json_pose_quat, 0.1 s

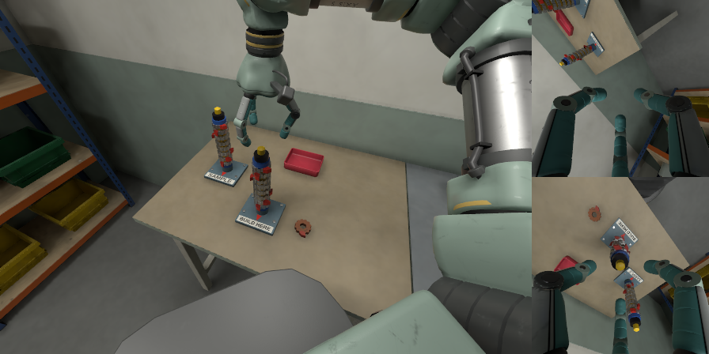R 467 -170 296, 2 4 -100, 50 86 4, 77, tips 0 -47 147, 40 23 147, -40 23 147. L 498 336 312, 46 -55 -70, -45 53 -71, 46, tips 0 31 147, 27 -15 147, -27 -15 147. Base. Head -22 45. Camera 101 -29 551, 65 -27 -71, -38 -93 0
{"right": {"position": [0.467, -0.170, 0.296], "rotation": [0.006, 0.259, 0.966, 0.021], "gripper": 0.077, "thumb": [0.000, -0.047, 0.147], "index": [0.040, 0.023, 0.147], "middle": [-0.040, 0.023, 0.147]}, "left": {"position": [0.498, 0.336, 0.312], "rotation": [0.131, -0.316, 0.866, -0.364], "gripper": 0.046, "thumb": [0.000, 0.031, 0.147], "index": [0.027, -0.015, 0.147], "middle": [-0.027, -0.015, 0.147]}, "base": [0.000, 0.000, 0.000], "head": [-0.389, 0.788]}

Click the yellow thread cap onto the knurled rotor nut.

{"right": {"position": [0.473, -0.202, 0.331], "rotation": [0.027, 0.260, 0.960, 0.102], "gripper": 0.080, "thumb": [0.000, -0.048, 0.147], "index": [0.041, 0.024, 0.147], "middle": [-0.042, 0.024, 0.147]}, "left": {"position": [0.498, 0.335, 0.312], "thumb": [0.000, 0.031, 0.146]}, "head": [-0.386, 0.788]}
